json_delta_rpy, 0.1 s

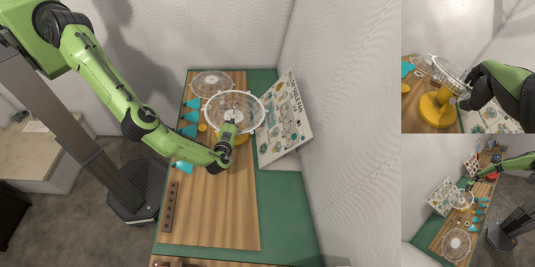R 316 -579 184, 60 18 -78, 74 25 63, 45, tips 15 16 125, 24 76 126, 6 77 125, -10 40 66. Base. Camera -152 -857 887, 44 42 -79, 62 -78 -7

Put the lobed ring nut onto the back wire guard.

{"arm": {"position": {"x": -2.9, "y": -0.6, "z": 3.4}, "rotation": {"roll": 0.0, "pitch": 0.0, "yaw": 0.7}}}
